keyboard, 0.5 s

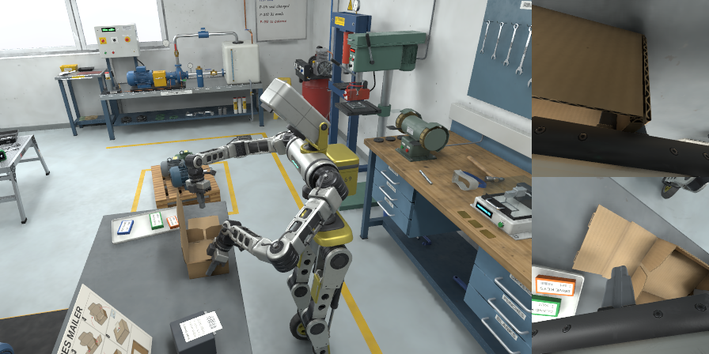R -314 874 1440, 9 99 -13, 80 -15 -57, 0. L -251 981 1125, -48 87 -10, 21 0 -98, 9. Base. Camera 1007, -1 46 89, 100 3 0

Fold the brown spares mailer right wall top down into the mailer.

R> a7 f1 w31 k2 e20 l3 L> x2
